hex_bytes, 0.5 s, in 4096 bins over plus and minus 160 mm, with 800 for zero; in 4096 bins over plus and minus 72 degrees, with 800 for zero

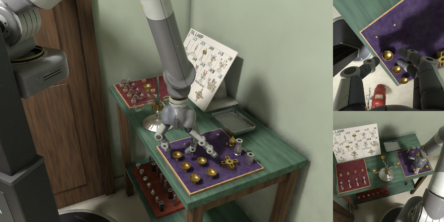R 36 645 829, 0 100 0, 99 0 -16, 47, tips 0 -36 176, 30 34 178, 0 34 178, -30 125 157. Base. Camera 712, 0 51 86, 100 1 0

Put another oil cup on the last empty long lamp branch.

802811807801801605B16800800800800800800800800800800800800800800800
